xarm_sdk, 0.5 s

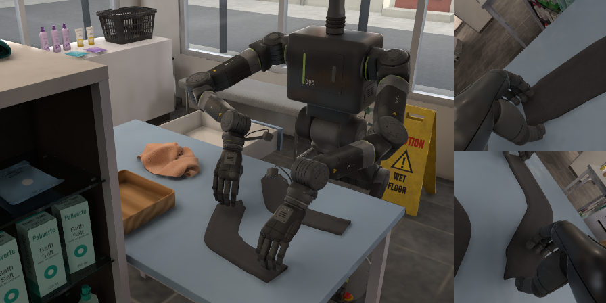R 543 -18 830, 0 0 -100, 89 45 0, 50, tips 15 14 125, 21 79 125, 4 79 125, -12 80 122, -28 82 109. L 714 238 830, 0 0 -100, -99 11 0, 50, tips 15 -14 125, 21 -79 125, 4 -79 125, -12 -80 122, -28 -82 109. Base. Camera 1556 760 1557, -71 -57 -41, -62 78 0
right.set_servo_cartesian([543.4, -18.3, 830.2, -180.0, 0.0, 116.7])
right.set_gripper_position(443)
right.move_thumb(15.3, 14.2, 124.5)
right.move_index(21.0, 79.0, 125.3)
right.move_middle(4.1, 79.5, 125.2)
right.move_ring(-12.4, 80.0, 121.7)
right.move_little(-27.6, 81.7, 109.1)
left.set_servo_cartesian([713.5, 237.9, 830.0, -179.9, 0.2, -96.3])
left.set_gripper_position(441)
left.move_thumb(15.3, -14.4, 124.5)
left.move_index(21.0, -79.0, 125.3)
left.move_middle(4.1, -79.4, 125.4)
left.move_ring(-12.4, -79.7, 121.7)
left.move_little(-27.6, -81.8, 109.3)
base.move(0.0, 0.0, 0.0)

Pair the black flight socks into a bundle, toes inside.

right.set_servo_cartesian([544.1, -18.1, 818.4, -180.0, 0.0, 116.7])
right.set_gripper_position(444)
right.move_thumb(15.3, 14.1, 124.5)
right.move_middle(4.1, 79.2, 125.1)
right.move_ring(-12.4, 80.1, 121.7)
right.move_little(-27.5, 81.8, 109.0)
left.set_servo_cartesian([713.4, 238.6, 817.7, -180.0, 0.2, -96.8])
left.set_gripper_position(439)
left.move_thumb(15.3, -14.3, 124.5)
left.move_middle(4.1, -78.8, 125.4)
left.move_ring(-12.4, -79.3, 121.7)
left.move_little(-27.5, -81.3, 109.2)
base.move(-0.2, 0.1, 0.0)
